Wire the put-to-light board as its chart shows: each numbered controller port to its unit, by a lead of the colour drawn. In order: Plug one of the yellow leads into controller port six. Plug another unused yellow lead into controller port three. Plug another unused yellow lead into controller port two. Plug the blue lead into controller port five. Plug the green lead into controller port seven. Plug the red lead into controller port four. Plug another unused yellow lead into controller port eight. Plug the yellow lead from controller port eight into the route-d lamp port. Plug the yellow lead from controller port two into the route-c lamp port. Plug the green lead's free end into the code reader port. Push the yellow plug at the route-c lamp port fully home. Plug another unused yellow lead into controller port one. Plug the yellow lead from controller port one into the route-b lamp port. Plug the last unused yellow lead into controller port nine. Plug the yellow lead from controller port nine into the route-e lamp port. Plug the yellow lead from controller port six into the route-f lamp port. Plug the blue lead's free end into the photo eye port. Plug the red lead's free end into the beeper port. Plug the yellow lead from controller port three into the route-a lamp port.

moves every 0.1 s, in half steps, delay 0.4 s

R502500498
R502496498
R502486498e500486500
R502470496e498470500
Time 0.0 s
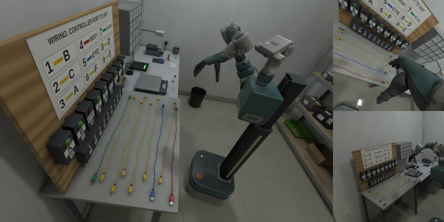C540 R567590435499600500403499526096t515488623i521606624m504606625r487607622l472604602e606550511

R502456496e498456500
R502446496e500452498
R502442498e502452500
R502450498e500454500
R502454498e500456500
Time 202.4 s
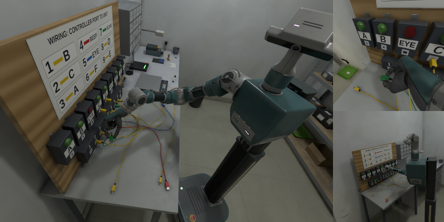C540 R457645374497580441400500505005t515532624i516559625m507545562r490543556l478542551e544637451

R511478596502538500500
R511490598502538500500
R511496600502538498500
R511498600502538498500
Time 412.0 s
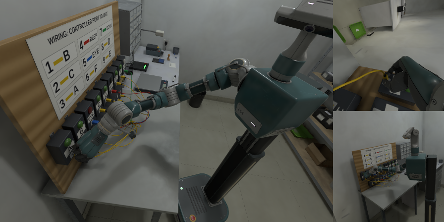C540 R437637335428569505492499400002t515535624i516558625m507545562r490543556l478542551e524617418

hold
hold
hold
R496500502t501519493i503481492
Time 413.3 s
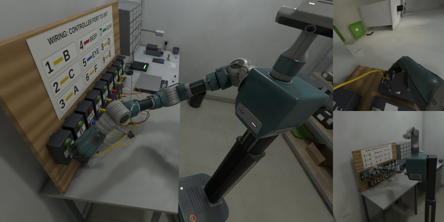C540 R436636335428569505492499400001t516535624i516558625m507545562r490543556l478542551e524617417

hold
R490502507
R488502507
hold
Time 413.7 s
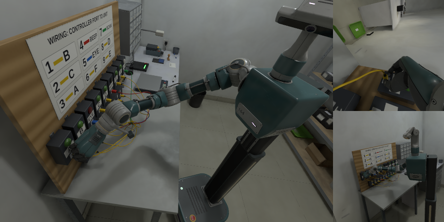C540 R436636335428570505492499400001t516535624i516558625m507545562r490543556l478542551e524617417

hold
hold
R488502509
R486504509
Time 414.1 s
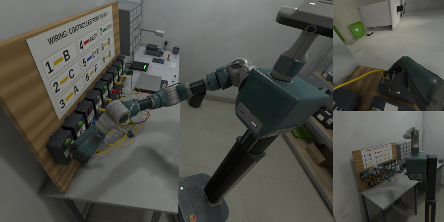C540 R436636335428570505492499400001t516535624i516558625m507545562r490543556l478542551e523616417

hold
R484504509
hold
hold
hold
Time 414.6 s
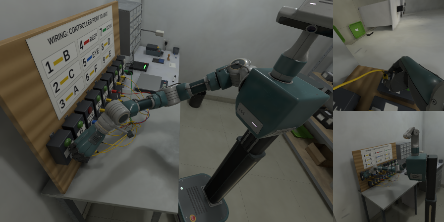C540 R435637335428569505492499400001t516535623i516558625m507545562r490543556l478542551e523616417

R488502509
hold
R487502511
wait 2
R494500504500500500500t500515495i502484494
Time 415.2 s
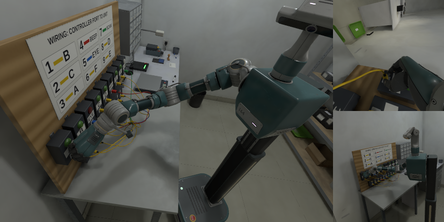C540 R435637335428569505493499400001t516535623i516558625m507545562r490543556l478542551e523616417

R502498498t499500500i500499500
R502498498t500499500i500501500
Rt500499500i500502500
Rt500499500i500502500
R504496500t500498500i500502500
R514482499t500491500i500509500m500499504r500498504l500499503
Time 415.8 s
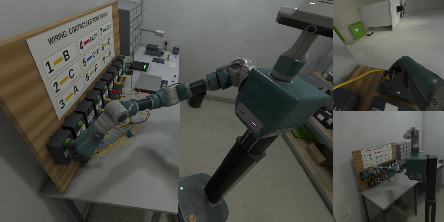C540 R435637335428570504493499400002t516534624i516558625m507545562r490543556l478542551e523616417

R528466501t499486500i499513500r500499504l500498504
R543448510502498498500t499489500m500499508r500498507l501498506
R547440526504496496500r500500504l500500504
R541440560507490490500m499500506r500500504l500500503
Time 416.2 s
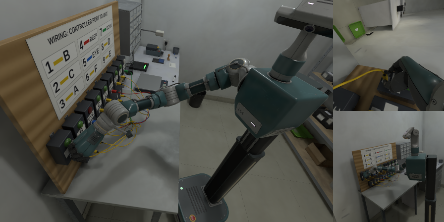C540 R435636335428569505493499400006t516532624i516561625m507545562r490543556l478542551e523616418

R533450588509484483500m499500504r500500502l500500502
R526456607511478481500r500500502
R524460611511474481500
R524462609513476483500m500500501r500499501l501500501
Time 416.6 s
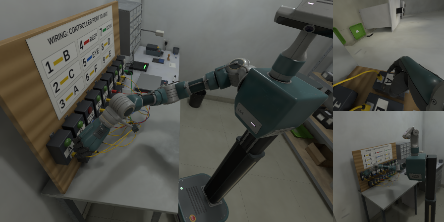C540 R442626338429571504495500400024t515520624i515574625m507544570r490541562l478540557e523614425

R524462609515482485500r500499501
R524462607519494487500l500499501
R524464605523504487500r500500501
R521466597525518489500
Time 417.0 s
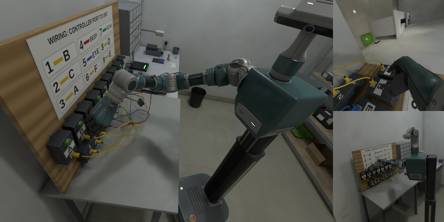C540 R448618360438578500510508401025t515519624i515574625m506544573r490541565l478540559e523606442

R519468589524528491500
R518474579524532493500
R516476571524534493500l501500500
R516478567522536493500
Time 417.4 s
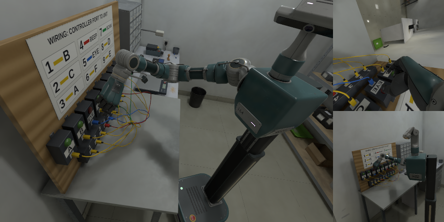C540 R452612379444583507515518403024t515519624i515574625m506544574r490540566l478539560e525600451

R514478567522536495500
R516476573522534493500
R516474577522530491500
R516476575518524491500
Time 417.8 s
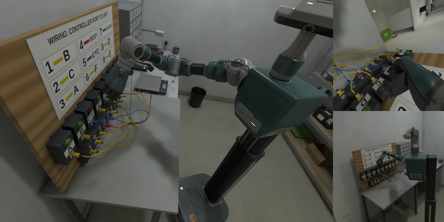C540 R455606399454582534494535407024t515519624i515574625m506544574r490541566l479539560e526592458

R514478567516518491500
R511482552512512491500
R510488534508506494500
R507494518
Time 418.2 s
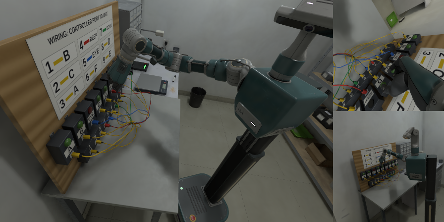C540 R458601416469578554476549416024t515519624i515574625m506544574r490541566l479539560e527587461

R505494512502502500500
R504494506
R504496502
hold
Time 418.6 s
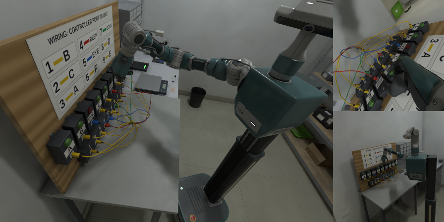C540 R460598426477575562472556422024t515519624i515574625m506544574r490541566l479539560e528585464

R502498500502500498500
hold
R504498498500500500500
R504500498
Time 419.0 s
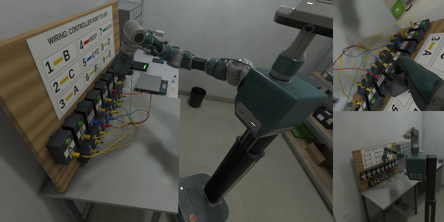C540 R461597427478575562472556422024t515519624i515574625m506544574r490541566l479539560e528584464

hold
hold
hold
hold
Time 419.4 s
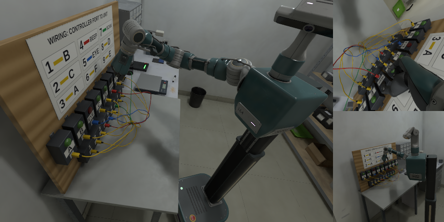C540 R461597427478575562472556422024t515519624i515574625m506544574r490541566l479539560e528584464

hold
hold
hold
hold
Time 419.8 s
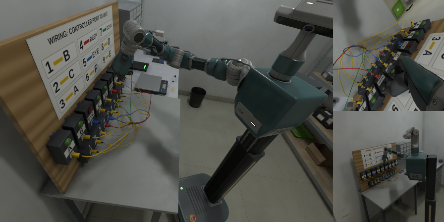C540 R461598427478575562472556422024t515519624i515574625m506544574r490541566l479539560e528584464

hold
hold
hold
hold
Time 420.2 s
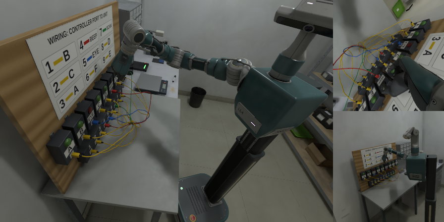C540 R461598427478575562472556422024t515519624i515574625m506544574r490541566l479539560e528584464

done
